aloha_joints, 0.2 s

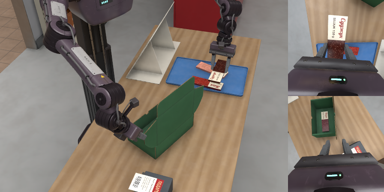R joints 87 30 -118 38 -63 56 10, 615 -263 233, -7 57 -82, 99 11 -1, 40. L joints 53 61 -66 86 -69 -7 43, 503 317 167, 11 -21 -97, -91 -42 -1, 55. Torso joints 868. Base. Camera 1316 -760 1168, -60 45 -66, 64 77 -5
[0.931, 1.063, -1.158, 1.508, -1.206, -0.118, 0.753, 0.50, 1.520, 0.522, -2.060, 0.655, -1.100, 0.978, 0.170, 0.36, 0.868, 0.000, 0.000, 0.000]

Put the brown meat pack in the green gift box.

[1.020, 1.004, -1.163, 1.619, -1.312, -0.147, 0.885, 0.41, 1.519, 0.524, -2.058, 0.656, -1.100, 0.976, 0.169, 0.36, 0.868, 0.000, 0.000, 0.000]
